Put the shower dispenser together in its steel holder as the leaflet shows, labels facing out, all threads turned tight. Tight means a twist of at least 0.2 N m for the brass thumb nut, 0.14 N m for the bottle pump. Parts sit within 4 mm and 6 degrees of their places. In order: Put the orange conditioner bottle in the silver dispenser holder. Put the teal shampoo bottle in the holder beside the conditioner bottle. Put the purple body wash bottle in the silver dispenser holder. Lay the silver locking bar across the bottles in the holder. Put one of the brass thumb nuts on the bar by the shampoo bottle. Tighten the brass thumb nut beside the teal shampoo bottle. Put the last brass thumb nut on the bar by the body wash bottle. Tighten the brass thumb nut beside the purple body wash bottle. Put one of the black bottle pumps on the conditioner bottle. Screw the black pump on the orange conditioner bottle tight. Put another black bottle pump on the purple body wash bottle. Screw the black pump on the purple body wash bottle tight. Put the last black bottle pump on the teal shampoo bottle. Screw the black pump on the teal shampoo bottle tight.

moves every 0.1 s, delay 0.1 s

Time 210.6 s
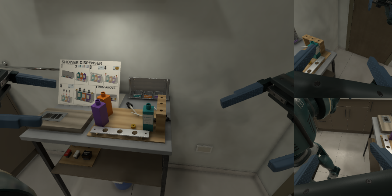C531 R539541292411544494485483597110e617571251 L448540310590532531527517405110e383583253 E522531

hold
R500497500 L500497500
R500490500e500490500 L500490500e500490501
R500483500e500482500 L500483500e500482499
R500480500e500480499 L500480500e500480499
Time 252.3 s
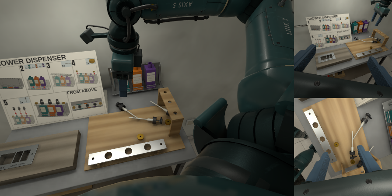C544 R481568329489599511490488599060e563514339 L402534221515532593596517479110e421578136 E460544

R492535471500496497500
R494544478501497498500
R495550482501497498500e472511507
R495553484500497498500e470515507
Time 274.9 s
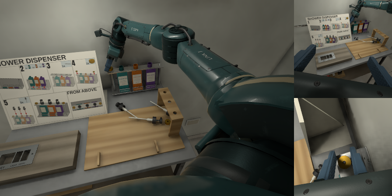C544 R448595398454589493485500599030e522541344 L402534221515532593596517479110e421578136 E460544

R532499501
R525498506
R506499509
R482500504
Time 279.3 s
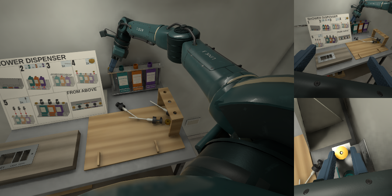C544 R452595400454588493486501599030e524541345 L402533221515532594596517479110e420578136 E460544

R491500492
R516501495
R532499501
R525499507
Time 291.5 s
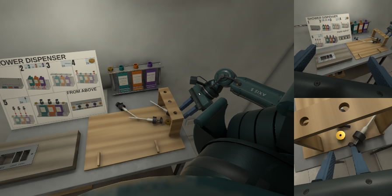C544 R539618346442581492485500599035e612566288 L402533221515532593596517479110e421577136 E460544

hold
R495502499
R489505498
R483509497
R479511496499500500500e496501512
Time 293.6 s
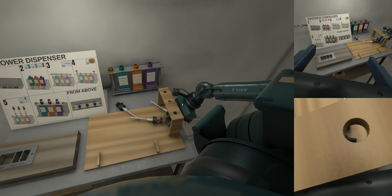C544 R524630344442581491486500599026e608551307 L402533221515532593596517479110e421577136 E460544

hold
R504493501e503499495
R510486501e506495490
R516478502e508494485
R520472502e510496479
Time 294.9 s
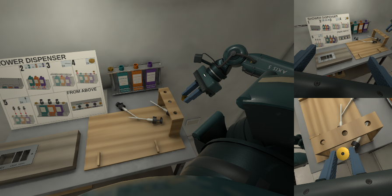C544 R537595349442581497496501600026e615550290 L402533221515532594596517479110e421577136 E460544

R485487547500518500500
R483492553500520500500
R483494555501520500500
R483495555501520500500
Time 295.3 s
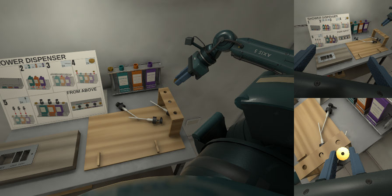C544 R530589370443581512523501597026e611546303 L402533221515532593596517479110e421577135 E460544

R483494555501520500500
R483494555501520500500
R483494555501520500500
R484495553500519500500
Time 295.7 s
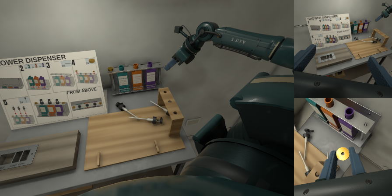C544 R523587393449581529550501586026e601541318 L402533221515532593596517479110e421577135 E460544

R487500546500515500500
R491505537501510500500
R495508525e482495513
R498509514
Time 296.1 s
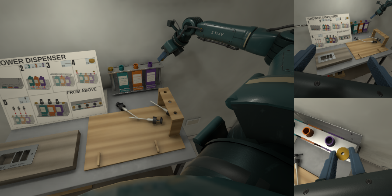C544 R517587411455581538566501575026e589538330 L402534221515532593596517479110e421577135 E460544

R500505506501501500500
hold
R500500500
hold
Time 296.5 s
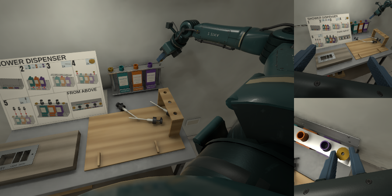C544 R516589414456581539567500575026e586538332 L402534221515532593596517479110e421578136 E460544

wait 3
R501501500
R501502501
R501503501
R500504500
R499505500
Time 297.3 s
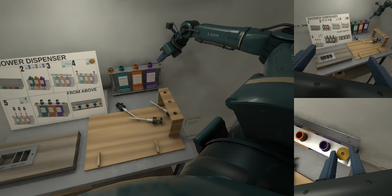C544 R517590414456581539567500575026e586538332 L402534221515532593596517479110e421578136 E460544

R499505500
R500505500
R500505499
R500505499
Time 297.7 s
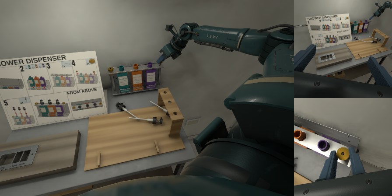C544 R517592414456581539567500575026e586538333 L402534221515532593596517479110e421578136 E460544

R500505500
R500505500
R500505500
R500505500
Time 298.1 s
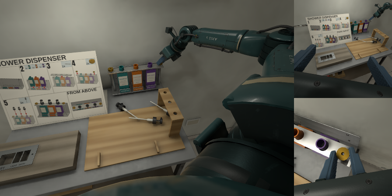C544 R517595414456581539567500575026e586538333 L402534221515532593596517479110e421578136 E460544

R500506500
R500508500
R500501500
hold
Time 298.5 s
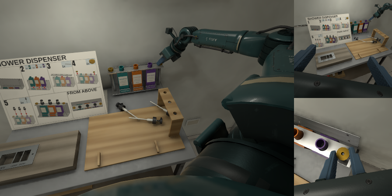C544 R517595415455580540567500575026e585539333 L402534221515532594596517479110e421578136 E460544

hold
hold
hold
hold
R500500501499500500510
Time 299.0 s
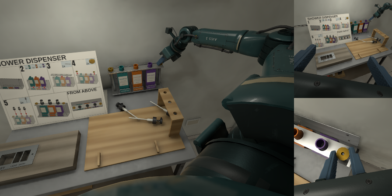C544 R517595414456581539567500575026e585539333 L402534221515532593596517479110e421578136 E460544

R500499501499500500504
R501499500
R503499498
R506499498
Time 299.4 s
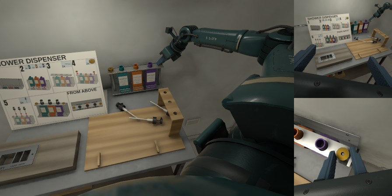C544 R517595414456581539566501575030e585539333 L402534221515532593596517479110e421578135 E460544

R506500501
R496500510
R486500517
R484500512
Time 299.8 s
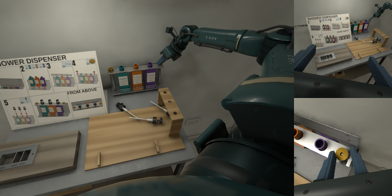C544 R516594416456581538566501575032e585539334 L402534221515532594596517479110e421578136 E460544

R491500499
R506500484
R520499480
R518499487
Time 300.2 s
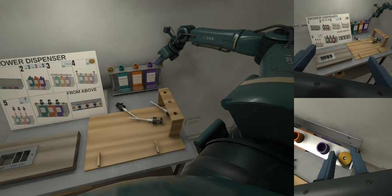C544 R516595414456581539567500575031e584539334 L402534221515532593596517479110e421578135 E460544

R509499502
R494501516
R481501521
R483502512
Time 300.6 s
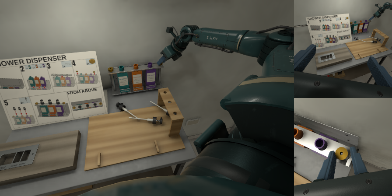C544 R516594416455581538566501575032e586539333 L402534221515532594596517479110e421578136 E460544

R491502499
R506500485
R520498480
R518499487
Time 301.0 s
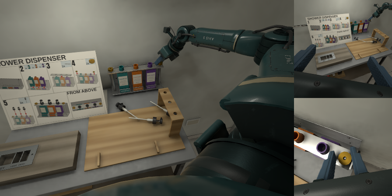C544 R516595414456581539567500575031e584539334 L402534221515532593596517479110e421578135 E460544

R510500501
R494501515
R480501521e474496518
R482502513
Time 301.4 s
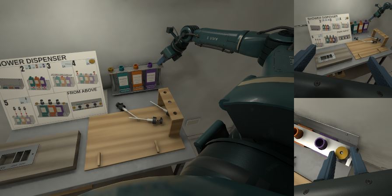C544 R516594416455581538566501575031e586539333 L402534221515532594596517479110e421578136 E460544

R491502500
R507500485
R520498479
R518499487
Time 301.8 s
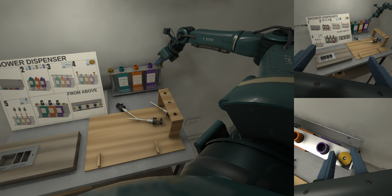C544 R516596414456581539567500575030e584539334 L402535221515532593596517479110e422578135 E460544

R509499501
R493500516
R481501521
R483502512
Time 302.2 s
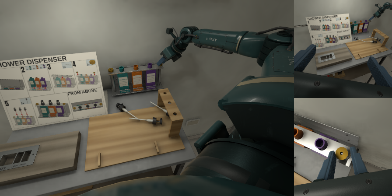C544 R516595416455581538566501575031e585539333 L402535221515532594596517479110e422579136 E460544

R491502499
R506500485
R520499480
R519499487
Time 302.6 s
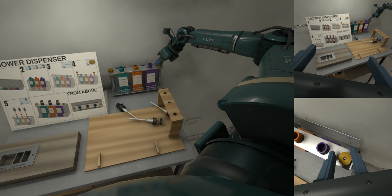C544 R516596414456581539567500574031e584539334 L402535221515532593596517479110e422578135 E460544

R510500502
R493501516
R480501521
R483503513
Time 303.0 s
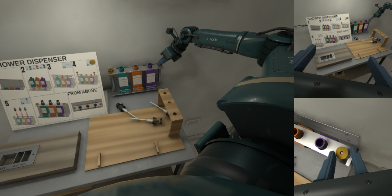C544 R516595416455581538566501575031e586540333 L402535221515532594596517479110e422579136 E460544

R491502499
R506500484
R519498480500500500500
R518499487
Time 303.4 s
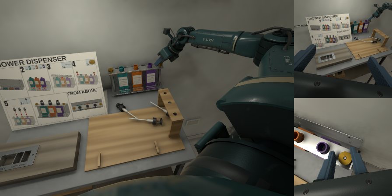C544 R516596414456581539567500574031e584540334 L402535221515532593596517479110e422578135 E460544

R510499502
R494501515
R481502521e475496517 Le499500500
R483504513
